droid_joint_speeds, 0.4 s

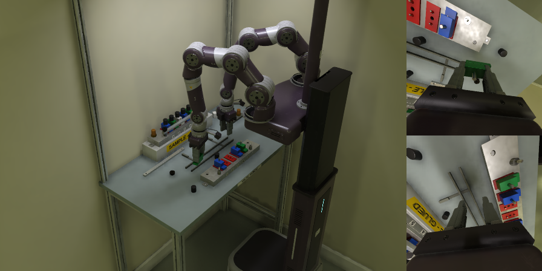R joints -35 41 48 79 3 13 -46, 349 16 111, -2 0 -100, -98 20 2, 38. L joints 21 41 38 110 3 -10 -11, 304 284 124, 1 1 -100, -23 97 1, 41. Torso joints 932. Base. Camera -790 1575 1382, 53 -64 -56, -77 -64 0

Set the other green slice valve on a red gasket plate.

[0.61, 0.25, -0.17, -0.28, 0.01, 0.20, -0.29, 0.59, -0.70, -0.15, 0.18, 0.27, 0.01, -0.30, 2.42, 0.99, 0.000, 0.000, 0.000, 0.000]
